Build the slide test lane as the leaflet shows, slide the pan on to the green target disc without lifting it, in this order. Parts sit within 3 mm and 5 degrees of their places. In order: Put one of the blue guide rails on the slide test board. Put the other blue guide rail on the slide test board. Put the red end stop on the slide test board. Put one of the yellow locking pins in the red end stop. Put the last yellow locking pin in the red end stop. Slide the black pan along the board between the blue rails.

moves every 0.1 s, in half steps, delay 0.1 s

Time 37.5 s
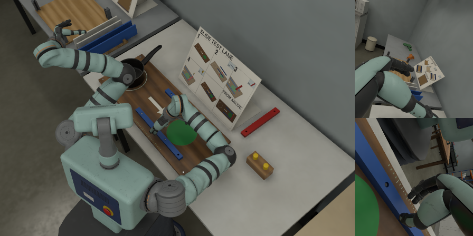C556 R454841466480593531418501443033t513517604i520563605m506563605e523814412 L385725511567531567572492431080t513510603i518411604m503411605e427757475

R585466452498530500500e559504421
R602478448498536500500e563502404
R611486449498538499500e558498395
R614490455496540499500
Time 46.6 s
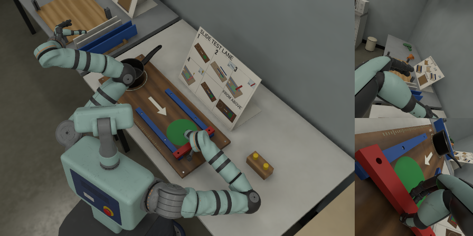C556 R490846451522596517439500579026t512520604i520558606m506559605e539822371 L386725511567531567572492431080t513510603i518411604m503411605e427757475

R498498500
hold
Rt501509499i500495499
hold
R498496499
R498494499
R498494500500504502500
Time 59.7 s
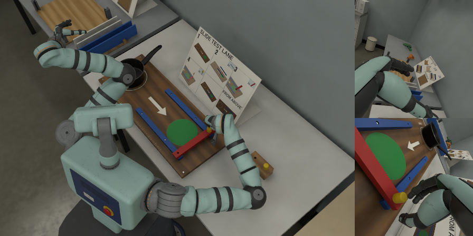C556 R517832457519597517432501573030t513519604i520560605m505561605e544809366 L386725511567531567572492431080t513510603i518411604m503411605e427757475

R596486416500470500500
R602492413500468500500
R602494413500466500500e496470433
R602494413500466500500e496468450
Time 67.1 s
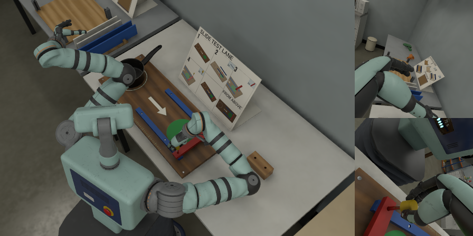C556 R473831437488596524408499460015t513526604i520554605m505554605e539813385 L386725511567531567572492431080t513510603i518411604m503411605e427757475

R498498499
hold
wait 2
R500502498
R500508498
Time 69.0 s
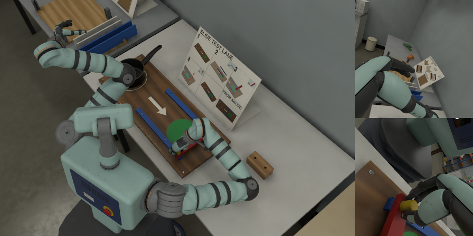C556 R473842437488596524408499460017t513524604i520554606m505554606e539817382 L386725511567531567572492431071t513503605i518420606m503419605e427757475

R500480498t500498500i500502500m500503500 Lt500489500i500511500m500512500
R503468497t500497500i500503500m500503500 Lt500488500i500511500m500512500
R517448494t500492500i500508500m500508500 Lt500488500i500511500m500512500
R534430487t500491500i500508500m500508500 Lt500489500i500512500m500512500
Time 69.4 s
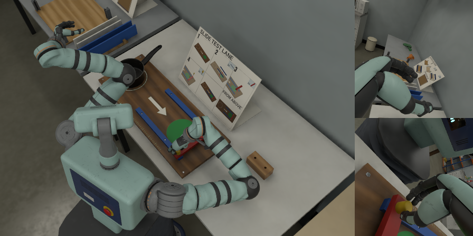C556 R474836437488596524408499460023t513522605i520557606m505558606e540813382 L386725511567531567572492431043t513489605i518433606m504433605e427757475

R556422478 Lt500491500i500506500m500505500
R575420471 Lt500497500i500505500m500504500
R586420466 Lt500497500m500502500
R590422465 Lt500493498i500507498m500504499
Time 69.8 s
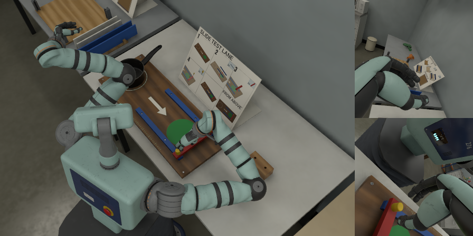C556 R488820432488596524408499460038t513514605i520564606m505565606e545801372 L386725511567531567572492431025t513480605i518442606m504442605e427757475

R583430469 Lt500498500i500501500m500501500
R569440472 Li500499500
R548458480
R530474488
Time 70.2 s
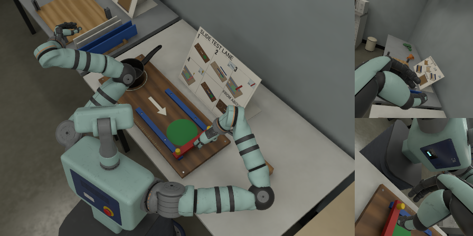C556 R505806425488596524408499460038t513514605i520564606m505565606e546790362 L386725510567531567572492431021t513478605i518444605m504444605e427757475

R513486495
hold
hold
R498498499
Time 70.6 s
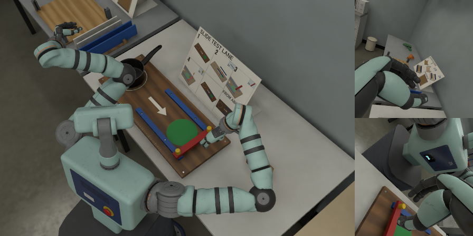C556 R508804424488596524408499460038t513514605i520564606m505565606e546788361 L386725511567531567572492431022t513478605i518444605m504443605e427757475

hold
L495496497
L493496498
hold
hold
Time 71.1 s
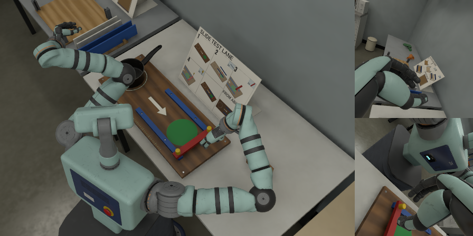C556 R509804424488596524408499460038t513514605i520564606m505565606e546788361 L385725510567531567572492431022t513478605i518444605m504443605e427756475

hold
L492502500497496503500
L478514501488488509500
L455532503476474520500
L434550498461458533500e468538551
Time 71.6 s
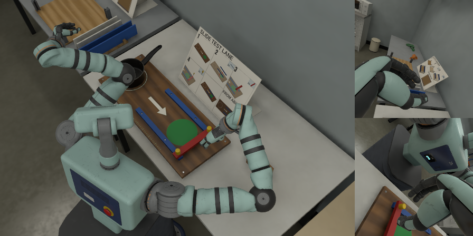C556 R509804424488596524408499460038t513514605i520564606m505565606e546788361 L382728511561539569577492437022t513478605i518444605m504443605e425758478

L413560483445442545500
L400560455431426552500e443564570
L405550417415412556500e428576574
L432528377403396555500e411584572
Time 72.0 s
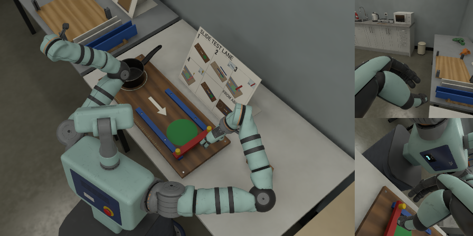C556 R509804424488596524408499460038t513514605i520564606m505565606e546788361 L364740506516576563597501474022t513478605i518444605m504443605e417767489

L485500351398380552500e395592566
L563482350398364544500e379594553
L648484383410348535500e367590537
L717514446433336529500e360580519
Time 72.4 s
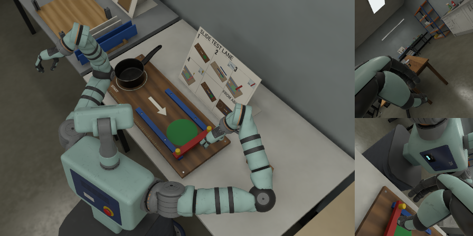C556 R509804424488596524408499460038t513514605i520564606m505565606e546788361 L365742469460585465569553549022t513478605i518444605m504443605e387790505

L748574520465332525500e354562503
L725640590504338524500e351538488
L659684642541352525500e354508477
L574688663568378526500e362474467
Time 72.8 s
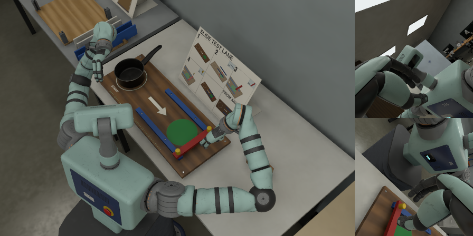C556 R509804425488596524408499460038t513514605i520564606m505565606e546788360 L416764477516574435476567570022t513478605i518444605m504443605e356798503

L500656657583408529500e383456461
L454610637586434532500e410446461
Re500506508 L436570613578454532500
L434540589565470529500
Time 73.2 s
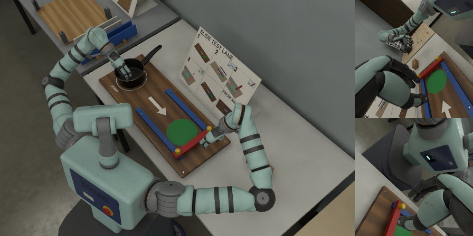C556 R508803424489596524408499460038t513514605i520564606m505565606e546788361 L415796512519598500423515562022t513478605i518444605m504443605e334788495

L442520566549480525500
L461506541533488516500
L480500517516496508500
hold
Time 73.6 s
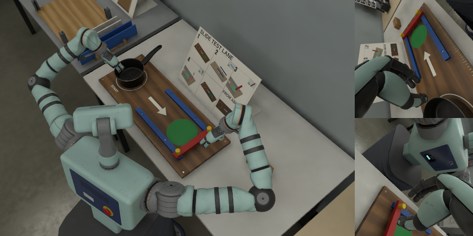C556 R508804425488596524408499460038t513514605i520564606m505565606e546789361 L405801526502595532416484551022t513478605i518444605m504443605e329782490

hold
hold
hold
hold
L501496496502500500500
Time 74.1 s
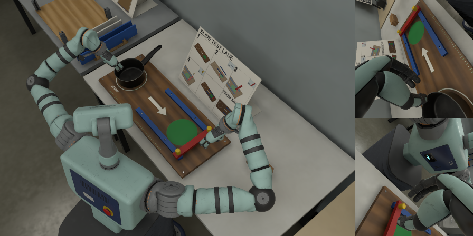C556 R508804424488596524408499460038t513514605i520564606m505565606e546789361 L404801526501594533416483551022t513478605i518444605m504443605e329782490

hold
hold
hold
L510504506
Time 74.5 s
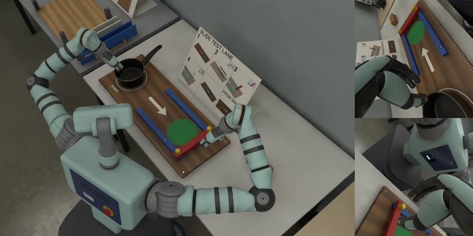C556 R508804424488596524408499460038t513514605i520564606m505565606e546789361 L404801526502594534416483551022t513478605i518444605m504443605e329782490

L520516516
L541532531
L557548546500498500500
L569566553
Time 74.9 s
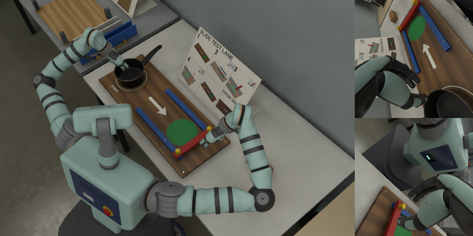C556 R508804424489596524408499460038t513514605i520564606m505565606e546789361 L413808533501594533416483551022t513478605i518444605m504443605e337788496

L571576554
L558576543
L538572530
L518554514
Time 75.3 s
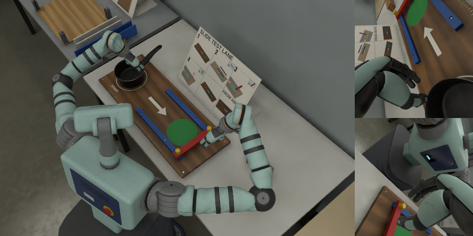C556 R509804425488596524408499460038t513514605i520564606m505565606e546789361 L425823543501595533416483551022t513478605i518444605m504443605e348795501

L505536503502500500500
L500518498
hold
hold
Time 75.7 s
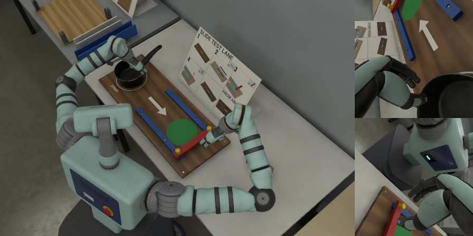C556 R508804424488596524408499460038t513514605i520564606m505565606e546789361 L427831544501594533416483551022t513478605i518444605m504443605e351800501

hold
L500508498t500497500i500501500m500501500
L500522498t500493498i500504499m500502499
L500532498t500498500i500501500m500501500
L500536498t500496499i500503500m500502500
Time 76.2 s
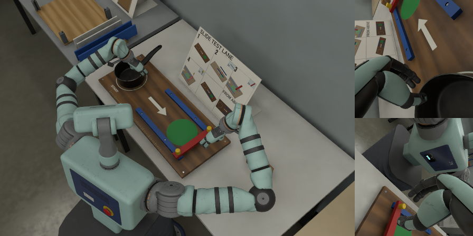C556 R508804424488596524408499460038t513514605i520564606m505565606e546789361 L427834544501594533416483551016t513474604i518446605m504445605e351802501

L500528498t500502500i500500501m500501500
L499518496t500497499i500502499
L499506496t500500501i500501500m500502500
Lt500499500i500502500m500501500
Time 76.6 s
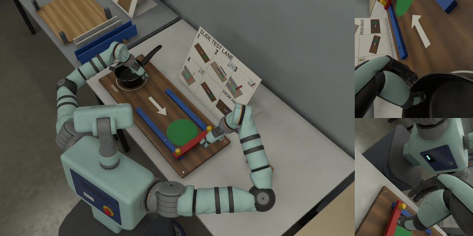C556 R508804424488596524408499460038t513514605i520564606m505565606e546789361 L427841544501594533416483551014t513473604i518447605m504446605e350805501

Lt500498500i500503500
Lt500497500m500504500
Li500504500m500505500
Lt500497500i500504500
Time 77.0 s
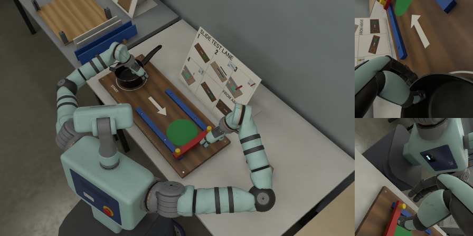C556 R508804424488596524408499460038t513514605i520564606m505565606e546789361 L427841544501594533416483551009t513471604i518450605m504449605e350805501

Lt500497500i500504500m500505500
Lt500497500i500505500m500505500
Lt500497500i500502500m500505500
Lt500497500i500499500m500505500
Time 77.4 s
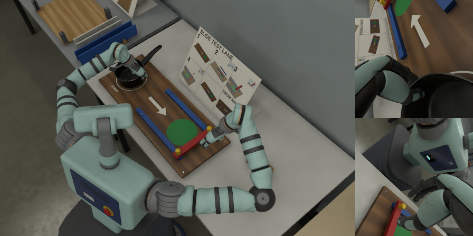C556 R508804424488596524408499460038t513514605i520564606m505565606e546789361 L427840544501594533416483551001t513468604i518454606m504454605e350805501

Lt500498499i500503499m500500499
Lt500496498i500505498m500501498
hold
Lt500495499m500502499
Li499504499
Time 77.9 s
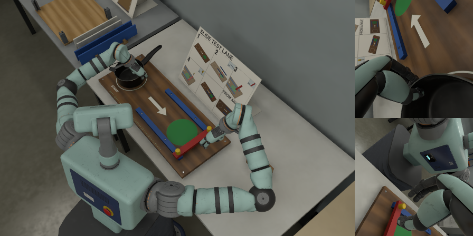C556 R508804424488596524408499460038t513514605i520564606m505565606e546789361 L427840544501594533415483551000t513467604i518455605m503455605e350805501

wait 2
L503498495
L507498488
L515498478
L523498467
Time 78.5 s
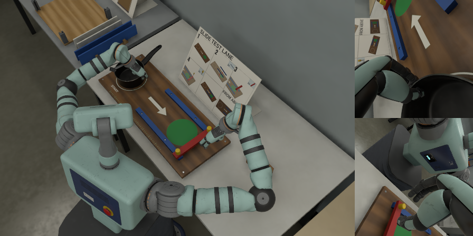C556 R508804425488596524408499460038t513514605i520564606m505565606e546789361 L428841542501594534415483550000t513468605i517456605m503456605e351805501

L532498455
L540496445
L545496439
L549498434
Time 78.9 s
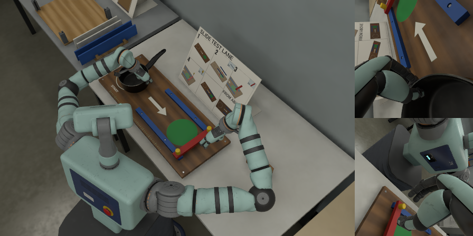C556 R508804424488596524408499460038t513514605i520564606m505565606e546789361 L436840532501594534415483550000t513468605i517456605m503456605e353807501

L551498432
L551496432
L551496432e542520504
L551498432
